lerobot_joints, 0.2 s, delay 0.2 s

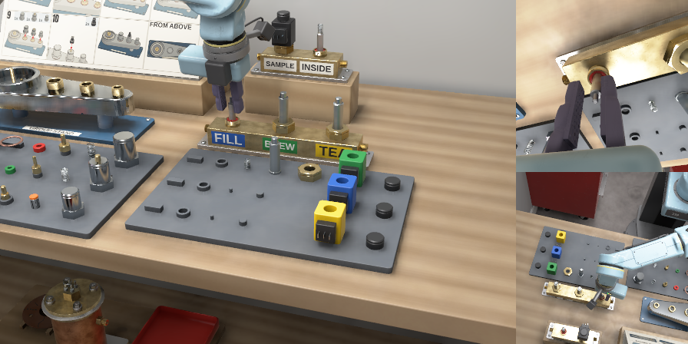R joints 0 73 -67 67 49 84 98, 672 -304 72, 17 -2 -98, -10 -100 1, 19. Torso joints 502. Camera -237 -680 496, 82 31 -49, 34 -94 -3
{"j1.pos": 0.4, "j2.pos": 72.8, "j3.pos": -67.0, "j4.pos": 66.7, "j5.pos": 48.7, "j6.pos": 84.3, "j7.pos": 98.2, "grip.pos": 26, "t1.pos": 501.5}

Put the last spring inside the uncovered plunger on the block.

{"j1.pos": -0.4, "j2.pos": 70.9, "j3.pos": -66.8, "j4.pos": 73.0, "j5.pos": 50.4, "j6.pos": 81.8, "j7.pos": 95.6, "grip.pos": 26, "t1.pos": 501.6}
